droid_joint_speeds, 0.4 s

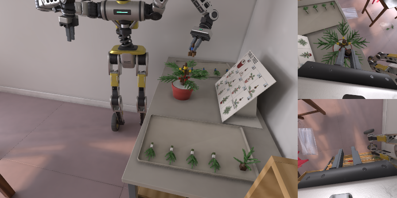R joints 107 54 -91 111 100 -107 -26, 396 -251 1111, -2 -16 -99, -99 12 0, 25. L joints 138 18 124 103 -110 -75 37, 382 448 1068, 47 -46 -75, -69 -72 0, 17. Torso joints 462. Base. Camera 1374 242 1376, -83 -4 -56, -5 100 1

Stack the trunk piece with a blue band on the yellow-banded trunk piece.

[0.00, 0.00, 0.00, 0.00, 0.00, 0.00, 0.00, 0.77, -0.17, -0.01, 0.17, -0.15, 0.10, 0.03, 0.08, 1.00, 0.000, 0.000, 0.000, 0.000]
